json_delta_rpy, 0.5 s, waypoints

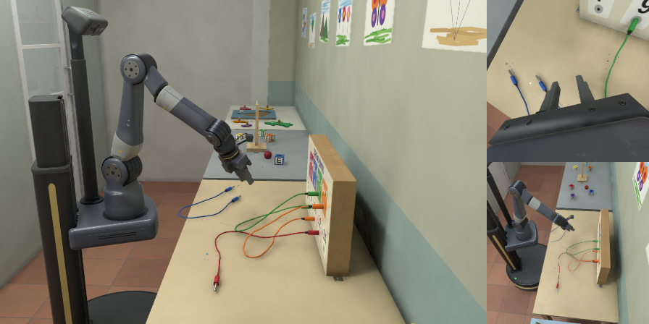R 477 -162 123, 51 20 -83, 37 -93 0, 34. Base. Camera 22 -1516 612, 30 91 -29, 95 -31 1

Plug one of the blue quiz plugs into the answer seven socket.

{"arm": {"position": {"x": -24.9, "y": 91.8, "z": -79.7}, "rotation": {"roll": -0.1, "pitch": 0.3, "yaw": 20.2}}, "base": {"forward": -0.1, "left": 0.1, "turn_left": 0.0}}
